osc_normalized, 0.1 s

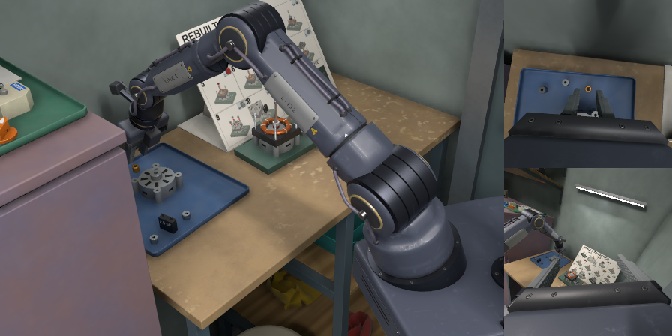R 349 -120 489, 55 83 -7, 78 -48 39, 110. L 574 580 62, 36 24 -90, 54 -84 -1, 30. Base. Camera -668 588 857, 80 -18 -58, -25 -97 -5

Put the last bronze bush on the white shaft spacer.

[0.000, 0.000, 0.000, 0.000, 0.000, 0.000, -1.00, 0.024, 0.013, -0.043, 0.000, -0.004, 0.000, 0.46, 0.000, 0.000, 0.000]
